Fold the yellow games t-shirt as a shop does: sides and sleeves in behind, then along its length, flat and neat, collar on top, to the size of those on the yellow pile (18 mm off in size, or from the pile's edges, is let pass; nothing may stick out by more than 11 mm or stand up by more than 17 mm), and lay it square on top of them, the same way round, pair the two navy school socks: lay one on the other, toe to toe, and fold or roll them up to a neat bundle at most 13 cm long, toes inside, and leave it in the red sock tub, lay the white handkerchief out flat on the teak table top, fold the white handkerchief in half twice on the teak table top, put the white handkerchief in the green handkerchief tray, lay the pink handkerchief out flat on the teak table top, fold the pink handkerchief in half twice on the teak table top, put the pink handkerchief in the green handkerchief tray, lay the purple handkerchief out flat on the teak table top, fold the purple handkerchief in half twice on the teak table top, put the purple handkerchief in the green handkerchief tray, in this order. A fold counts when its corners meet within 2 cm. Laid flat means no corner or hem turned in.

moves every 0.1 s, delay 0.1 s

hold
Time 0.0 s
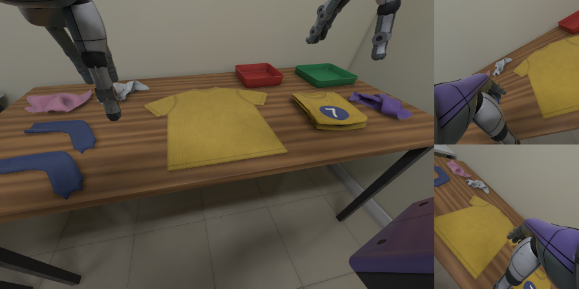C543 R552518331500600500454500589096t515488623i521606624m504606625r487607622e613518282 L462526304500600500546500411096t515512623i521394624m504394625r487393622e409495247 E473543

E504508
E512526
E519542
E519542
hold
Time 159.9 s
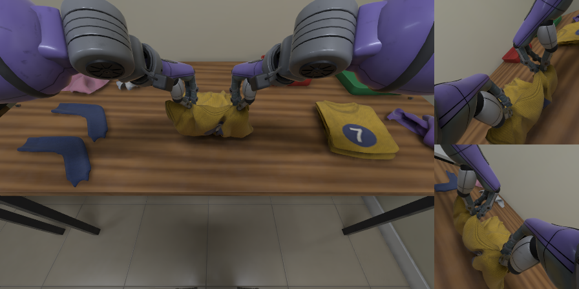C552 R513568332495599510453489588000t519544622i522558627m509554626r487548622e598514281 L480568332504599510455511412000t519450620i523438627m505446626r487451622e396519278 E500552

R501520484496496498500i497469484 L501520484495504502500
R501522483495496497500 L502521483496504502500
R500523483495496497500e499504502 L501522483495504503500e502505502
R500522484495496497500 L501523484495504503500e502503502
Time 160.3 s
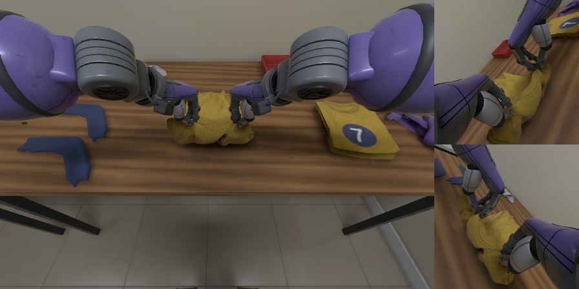C552 R514577325498600503448496585000t519544622i522558627m509554626r487548622e599517281 L481577325502600504449504414000t519450620i523438627m505446626r487451622e396522278 E500552

R500522484495495497500 L501522484495505502500
R500522484495495497500 L501522484496505502500
R500522484496496498500 L501521485497504502500
R500520485497496498500 L501520485497504502500
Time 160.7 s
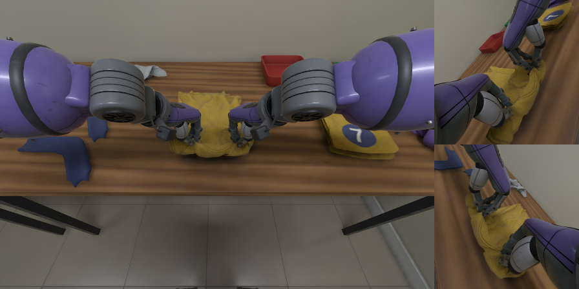C552 R514587318503600496442505582000t519544622i522558627m509554626r487548622e599520282 L481587318498600497444496418000t519450620i523438627m505446625r487451622e396525279 E500552

R500519486498496498500 L501519486497504502500
R500518487498495498500 L500518487497505502500
R500517488498496498500 L500518488497504502500
R500515490498497499500 L500516490498504502500
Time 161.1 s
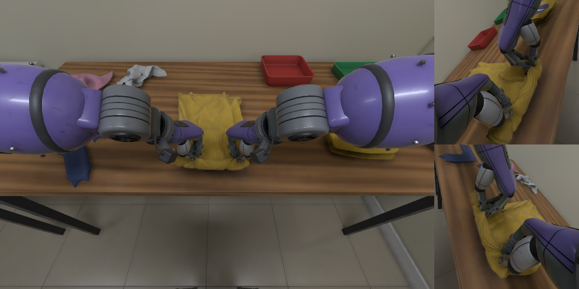C552 R514595312506600493438509578000t519544622i522558627m509554626r487548622e598524282 L481595312495600493439491422000t519450620i523438627m505446625r487451622e396529279 E500552

R500514491498497499500 L501514491498504502500
R500513492498497498500e497503503 L501512492498503501500
R499511493498497498500e496501503 L500510493498502501500e501502502
R499506496 L499506496e501499501
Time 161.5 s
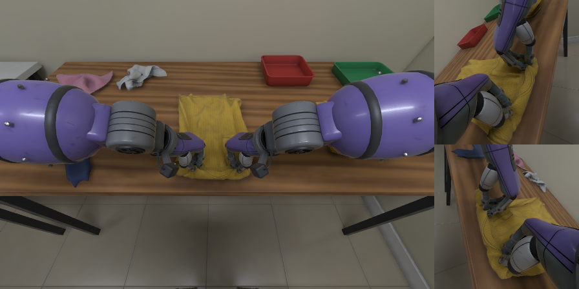C552 R514601308509599491434513574000t519544622i522558627m509554626r487548622e598527283 L481601308492599490435487425000t519450620i523438627m505446625r487451622e397532280 E500552

R500502498499499500500
hold
hold
hold
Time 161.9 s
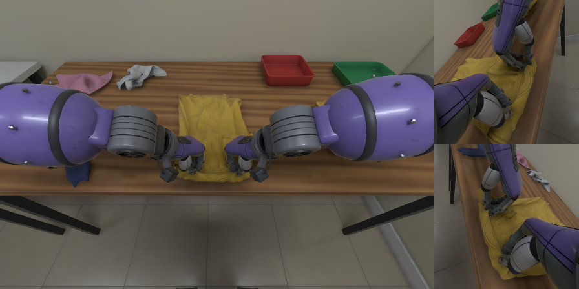C552 R514602307509599489433514573000t519544622i522558627m509554626r487548622e597527284 L481603307491599489434486426000t519450620i523438627m505446625r487451622e397531280 E500552

hold
R500500500t501533480i497472486m496487493r500501500 L500499499t501473483i496531486m499511494r500499500
R500499500t499517492i498484493m496493496r500506500 L501498499t499489494i497520492m499504497r500495500
R500499499t496497500i499497497m498503498r500511500 L500498498t497509502i498506497m499496499r500489500
R501499498t496493502i500498499m500503500r500508500 L500499498t496513504i499505498m500496500r500493500
R501499498t496487502i500504499m500509500r501509500 L499499499t496519504i499500498m500491501r500491500
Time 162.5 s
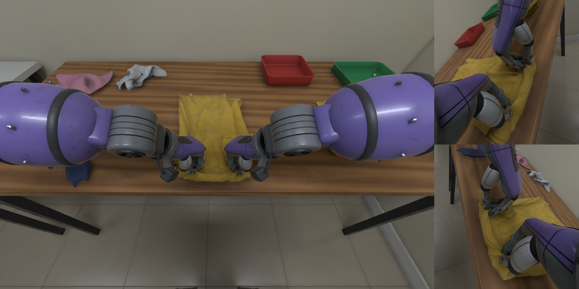C552 R514602306509599489433514573000t518543622i521559626m504555625r487553622e597527283 L481602306491599489434486426000t518452621i522438627m504446625r487446622e397531280 E500552

R501499498t496490502i500502500m500506501r500503500 L499499499t497514503i499500499m500495501r500497500
R501500497t497488500i500507499m500509500r500507500 L498500497t498515501i499494499m500493500r500494500
R501501496t499496500i500502499m500502500r500503500 L498501495t500503500i500498500m500498500r500498500
R502501494t501496500i500506500m500505500r500507500 L498501494t501503500i500494501m500495500r500494500
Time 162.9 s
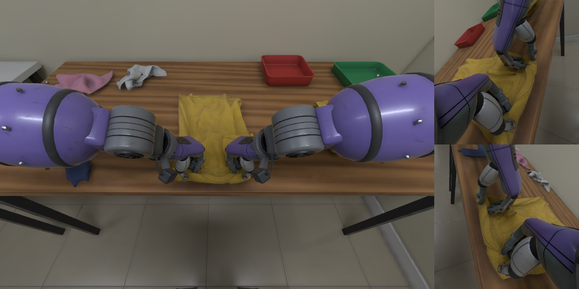C552 R515602305509599489433514573018t514530625i521562625m504563625r487561622e598527283 L481602305491599489434486426018t514472625i521439625m504438625r487438622e397531280 E500552

R502501493t501500500i500503500m500502500r500504500 L499501493500501501500t501499499i500497500m500497500r500497500
R502501491500498499500t501499500i500503500m500503500r500504500 L499500491499503502500t500501500i500496500m500496500r500496500
R501500490499495498500t500499500i500502500m500502500 L499500490498505502500m500498500
R500499489498494497500 L499500489498506502500t500501500r500498500
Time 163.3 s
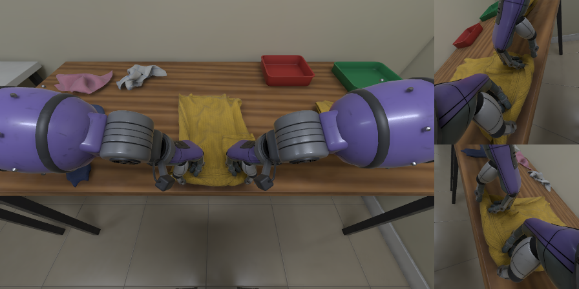C552 R515602302510599490432514572025t515527624i521567625m504567625r487568622e599527282 L480602302490599489433485427025t515474624i521434625m504433625r487433622e396531279 E500552

R500500487497494497500t500498500m500502500r500501500 L500500487498506503500t500501500i500499500m500499500
R500500486497494497500 L500500486497506503500i500499500
R501500486497494497500i500501500r500501500 L500499486497506502500t500501500i500499500m500499500r500499500
R501500488497494497500e496493503 L499499488498506502500
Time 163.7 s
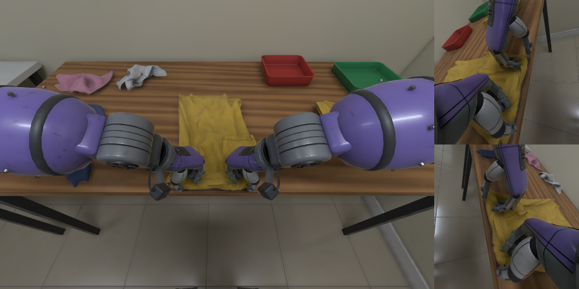C552 R516602297515598487427520565029t515525624i521569625m504569625r487569622e598526283 L480602297485598487428480434028t515475625i521432625m504432625r487431622e396531279 E500552

R500499490498494498500 L499499490498506503500e502493503
R500496492499496499500 L500496492498504502500
R500492494m500501501 L501492494
R500486495 L500486495
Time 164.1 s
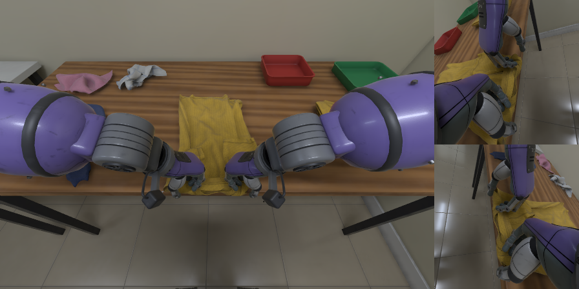C552 R516601293519597486423524559030t515525624i521570625m504569625r487570622e597523283 L480601292481597486423476441029t515475625i521431625m504431625r487430622e397528280 E500552

R500480495 L500480496
R500476496m500499500 L500476496
R501475498t500499500m500500499r500501500 L499475498t500501500i500499500m500499500r500499500
R506480504500501500500 L494480504501499499500
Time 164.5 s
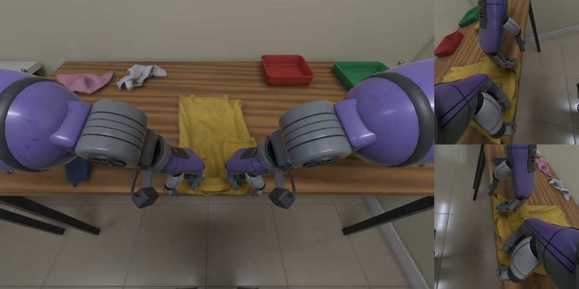C552 R516593290519597486423524559030t515525624i521570625m504570626r487570622e599519282 L480593290481597485423476441029t515475625i521431625m504431625r487430622e396524279 E500552

R511487509501501501500i500501500m500501500 L488487509
R516490512501502502500 L484491512501499498500
R518490514502502503500t500499500m500501500r500501500 L482490513502498497500t500501500i500499500m500499500r500499500
R520489515502502503500e519497477 L480488515503498497500e483494478
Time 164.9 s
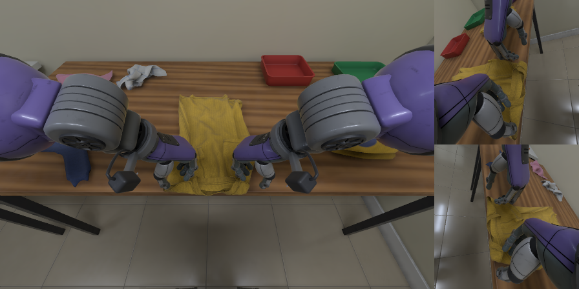C552 R520587294517598487423522560031t515524624i521570625m504570625r487570622e604516276 L475587293483598487424478439031t515476625i521430625m504430625r487430622e391522273 E500552

R522488516503502503500t500498500i500501500m500501500 L478487516503498498500t500502500i500498500m500499500e484496477
R524486517503502503500 L477486517502498497500i500499500
R524486518503502503500i500501500m500501500r500501500 L476487517502498497500i500499500m500499500r500499499
R525486519503502503500i500501500m500501500 L475486519503497497500
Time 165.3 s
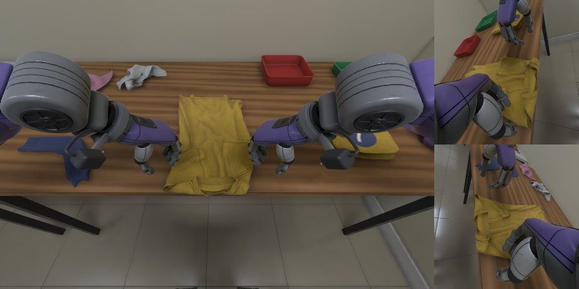C552 R529582300512599490424515563034t514522624i521571625m504571625r487571622e612516266 L466581300487599490425484436034t514478624i521429625m504429625r487429622e384521263 E500552

R525486519502502503500t501499500i500501500m500502500r500502500 L475486519503497497500t501501500i500499500m501498500r500498500
R525486519502503503500i500501500m500501500 L474485519503498497500
R524486518503503503500t500498500i500501500m500501500 L475486518503498497500t500502500i500498500
R524486517503502503500t500499500i500501500 L476487517503498497500i500499500m500499500
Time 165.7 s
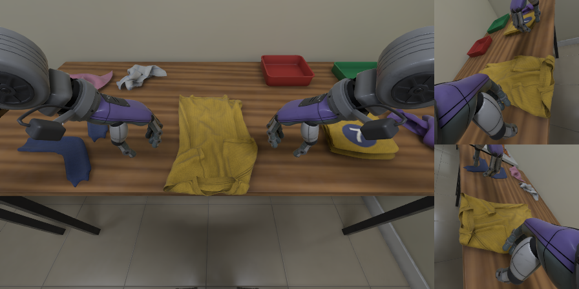C552 R540576309507600494426509566036t515521624i521572625m504573625r487573622e617518256 L456575308493600494426490433036t515478625i521428625m504427625r487427622e379522254 E500552

R523487516503502502500t500499500i500501500m500501500r500501499 L478488516503498497500i500499500r500499500
R521489515502502502500t500499500i500501500 L479488515502498498500t500501500
R520489515502502502500i500501500m500501500r500501500 L480488515502498498500i500499500m500499500r500499500
R517490513502502502500 L483490513502498498500
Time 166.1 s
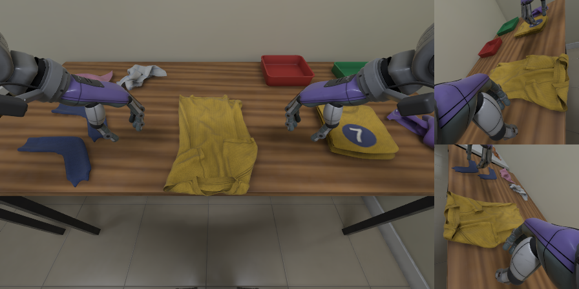C552 R549570316503600498428504569038t515520624i521573625m504574625r487574621e620519250 L446570315497600498428496431038t515480625i521427625m504426625r487426622e377523248 E500552

R514492511502502502500 L485492511502498498500
R508495507 L491495506
hold
hold
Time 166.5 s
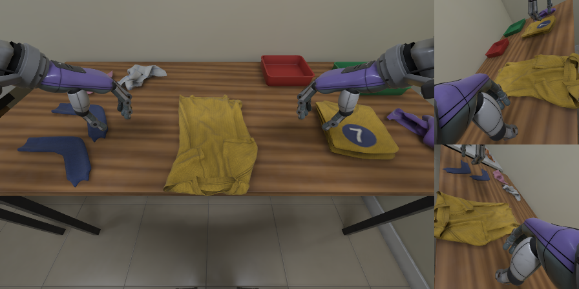C552 R555566321500600500429500571039t515520624i521574625m504574625r487575622e621520248 L440566320500600500430500429040t515480624i521426625m504426625r487426622e376523246 E500552

hold
R495501508500502500500 L504502510500498500500
R490503518500504500500e492491518 L507503520500496500500e508493519
R486504526500505500500 L510504528500495500500
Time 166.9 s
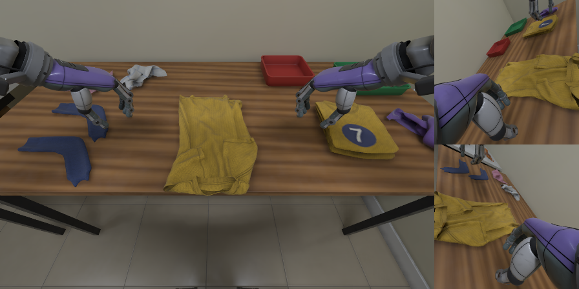C552 R554567323500600500431500572039t515520624i521574625m504574625r487575622e621520250 L441567323500600500431500428040t515480624i521426625m504426625r487426622e377523248 E500552

R485504529500506500500 L511504532501494500500
R483505531500508500500 L512505535501493500500
R481506533501509500500t500499500r500501500 L513506537501493500500t500501500r500499500
R480507536501509500500 L514507540500492500500e521496534
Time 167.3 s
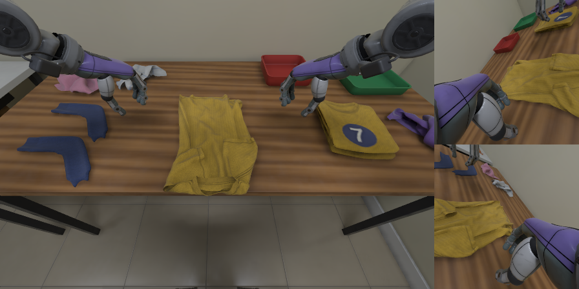C552 R547568335500600499438501579039t515520624i521574625m504574625r487575622e615516261 L446568336500600500438500422040t515480624i521426625m504426625r487426622e382520259 E500552

R479508538501510500500 L515508542500491500500e524495534
R479509538501511500500e471495533 L515509543501491500500e526497534
R479510538501511500500i500501500m500501500e469496532 L515510542501490500500i500499500e528500530
R479510538501512500500 L514510542501489500500e529500530
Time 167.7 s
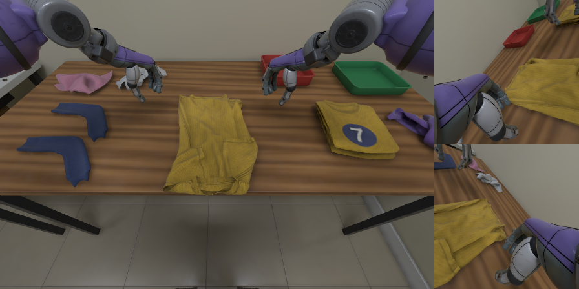C552 R538572352500600500450500587040t515519624i521574625m504574625r487575622e604514276 L452572354500600499448499414040t515481624i521426625m504426625r487425622e392518274 E500552

R480512536501512500500 L514512540501489500500
R481513534501512500500 L514512537501489500500
R482512532501513500500 L513513535501489500500m500499500
R484514528501513500500e467504520 L511514531501488500500
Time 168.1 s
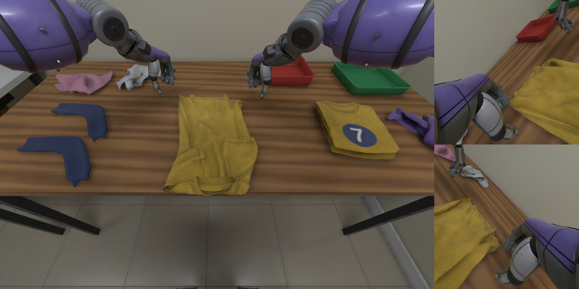C552 R529577367500600500466500594041t515519624i521575625m504575625r487576622e589514288 L458577371500600499463499407041t515481624i521425625m504426625r487425622e405520286 E500552

R485514525501513500500 L510514527501488500500
R487514521501513500500 L508514523501489500500
R490515517500512500500 L506515518501490500500
R492514514500509500500 L506514514501492501500
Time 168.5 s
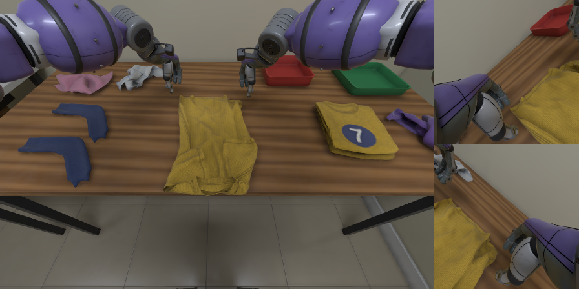C552 R523584377500600500485500599041t515519624i521575625m504575625r487576622e576518295 L462583382501600499478500402041t515481624i521425625m504425626r487425622e417523294 E500552

R493514511501506500500 L505515511501494501500
R494514509501504500500 L504515509501495500500
R494514508500504500500 L504514508500496500500
R495513507500503500500 L503514507500497500500
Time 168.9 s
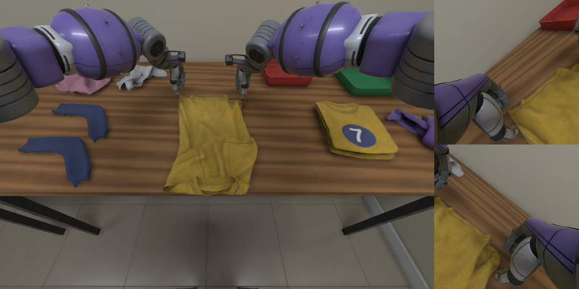C552 R520590381500600500493500600041t515519624i521575625m504575625r487576622e568522299 L464590386500600500487500401041t515481624i521425625m504425626r487425622e425527297 E500552

R496514505501502499500 L503513505
R498512504501502499500 L502512503500498500500
R498511502500502500500 L502510503501498500500
R499509501500502500500 L501510502501498500500
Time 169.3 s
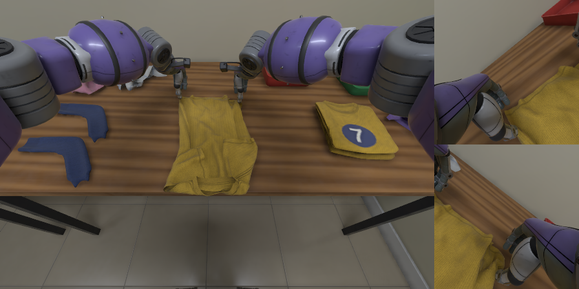C552 R519595383500600500497500600041t515519624i521575625m504575625r487576622e563526300 L466595388500600500490500400041t515481624i521425625m504425626r487425622e429531298 E500552

R498508501500502500500 L500509501
R499505500
L500501500
hold
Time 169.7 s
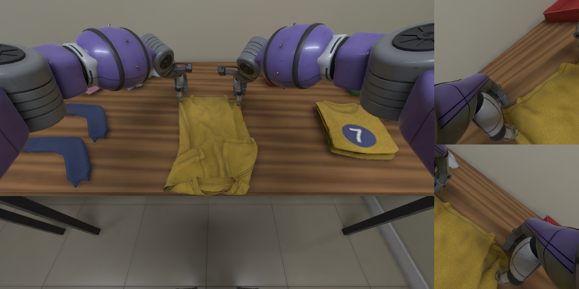C552 R518598383500600500499500600041t515519624i521575625m504575625r487576622e561528300 L466598389500600501492501400041t515481624i521425625m504425626r487425622e431533298 E500552

hold
R500501500 L500501500
R500506500 L500507500
R500512500 L500513500
R500516501 L500516500
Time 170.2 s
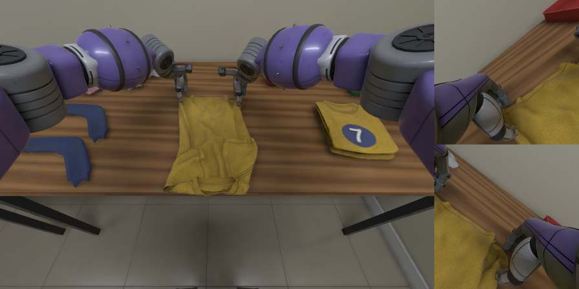C552 R519599384500600500499500600041t515519624i521575625m504575625r487576622e561529300 L466599389500600501492501400041t515481624i521425625m504425626r487425622e431534299 E500552

R500516501 L500516500
R500516500 L500517500
R500515499 L500516500
R500511500 L499511500
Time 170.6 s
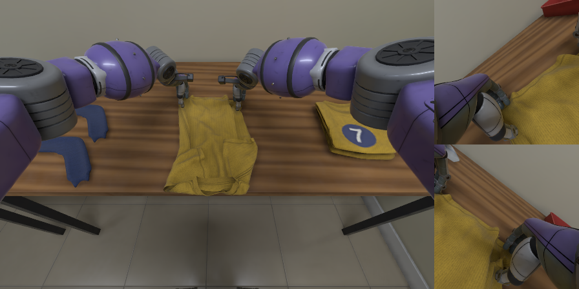C552 R519605384500600500499500600041t515519624i521575625m504575625r487576622e560533300 L466606389500600501492501400041t515481624i521425625m504425626r487425622e433538299 E500552

R500509500
R500507501t501498500 L499508500r501499500
R501506500t501501501i500498500m500497500r500497500 L499507500t501498500i500502500m500503500r501502500
R501505499t501506500i500496500m500498500r500494500 L499506499t501493499i500504499m500503499r500506500
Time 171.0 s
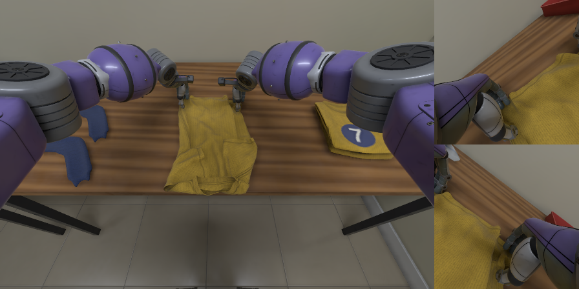C552 R518606384500600500499500600041t514519624i521575625m504575625r487576622e559534301 L466606389500600501492501400041t515481624i521425625m504425625r487424622e433539299 E500552

R501505498t502521496i499488498m500494499 L499506498t502478495i500512498m500507498
R500505498t504537487i499480494m500489496r500496500 L499505498t504463488i499520495m500511497r500504500
R500504498t505542481i499477492m500486495r500496500 L499504498t505460482i499523493m500513496r500503500
R500502498t504528486i500482494m500488497r500494500 L499503497t503472486i499519494m500512497r500505500
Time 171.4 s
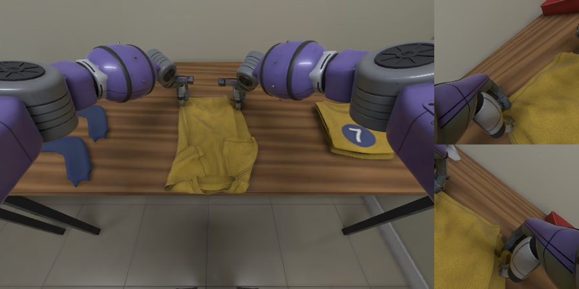C552 R518606383500600499499501600012t516538620i520563623m504568624r487570622e560534301 L466607388500600501491501400012t516461620i521436623m504432623r487430622e432538299 E500552

R501501497t503518491i500485495r500494500 L499502496t502482491m500509498r500506500
R501502497m501493499r500495500 L499503496t502485493m500507499r500506500
R500503497t502518491i499483494m501492498r500495500 L499504496m500507498r500506500
R500503497t502517492i499484495 L499504496t502486494i501517495m500507499r500505500
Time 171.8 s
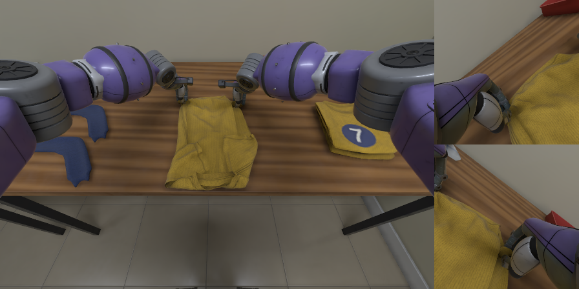C552 R518606382500600500499500600001t517545619i521561623m504561623r487563622e562533300 L466606387500600501492501400000t517452618i519438624m504439623r488437622e430538298 E500552

R500503496t503521489i499481493m500491497r500497500 L499505496t502483492i501519494m501508498
R501504496t503526485i498478491m500490496r500497500 L499505496t503477487i500523491m501510496r500503500
R501504496t503527484i498477490m500489496 L500505496t503475485i499525490m501512496r500503500
R501504497 L500505495t503474484i498525489m500512495
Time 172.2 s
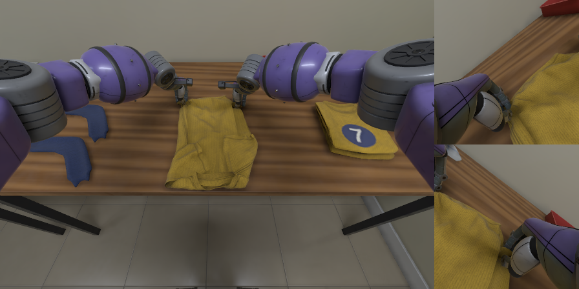C552 R518606381500600501499499600000t516545619i520561624m504560623r487559622e563533300 L465606386501600502492502400000t518452619i521439625m504441624r488442622e428537298 E500552

R501504497t505528483i503476490r500499500 L498505495498499501500i500526489r500502500
R500504496m501489496r500498500 L498505496t504473483i501527488m500511495r500502500
R500504496i500475490 L500505496m501512495r500502500
R501504496i501475489m501488495 L499505496t502473483i498528488
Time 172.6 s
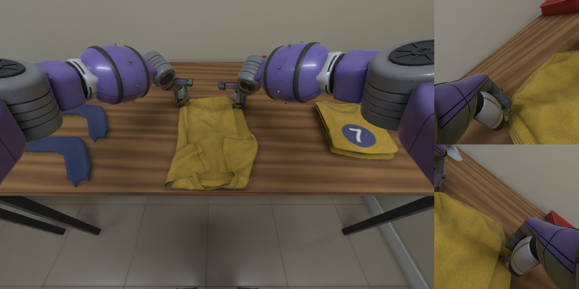C552 R518606380500600501499499600000t516546620i519561624m504559624r487557622e564533300 L465606385500600501492501400000t519452619i522438625m503443624r487445622e427537297 E500552

R501504496t505529482i500474489r500499500 L499505495t503472483r500502500
R500505496t504530482m500488495r500499500 L499505495t503472482i498529487m501511494
R500504496 L499505496t503471482m501512494
Rt503531481i497474488m501488494r500499500 L499505497r500501500
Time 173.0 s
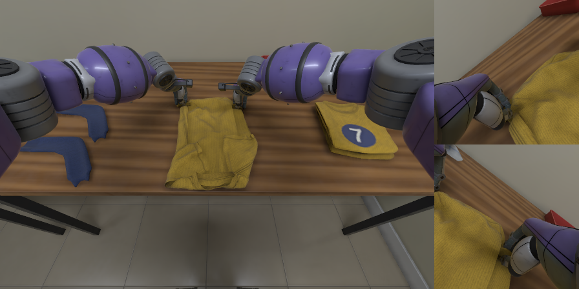C552 R519606379500600501499499600000t518545620i522560625m504558624r487555622e565532300 L465606384500600501492501400000t519451620i521438626m504444624r487447622e426536297 E500552

R500505498t503532481m501487495r500498500
R500505498 Lt502471481i497530486
Rt503532480 Lr500501500
Ri497472488m501487494r500499500
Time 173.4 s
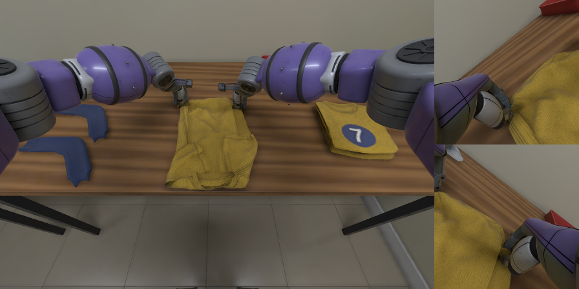C552 R518606378500600501499499600000t518545621i522560625m503557625r487553622e565532300 L465606383500600501493501400000t519451620i522438626m505444625r487448622e425536297 E500552

Rt503532479i497472487 Lm500512494
Rr500499500
R501505499t504533479i498471487m502487494
R501504499 L499504498
R503497499t504534479r500499500 L498497496
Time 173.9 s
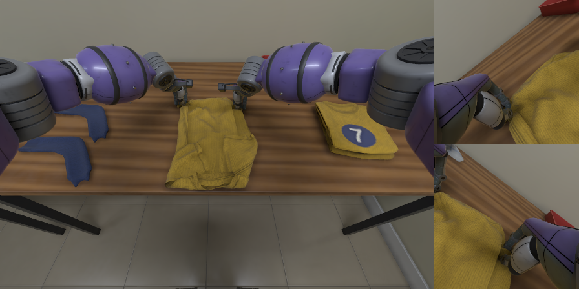C552 R518606378500600501499499600000t518545621i521560626m503555625r487552622e565532300 L465606383500600501492501400000t519451620i521438626m504446624r487449622e425536297 E500552

R506489500499499500500i499471486 L497489495i498531486
R507481501i499470486m501488494r500499500 L497481494
R507476500500498500500t504535478r500499500 L498476492t502470481m501510495
R507474498 L497474491m501510495r500501500
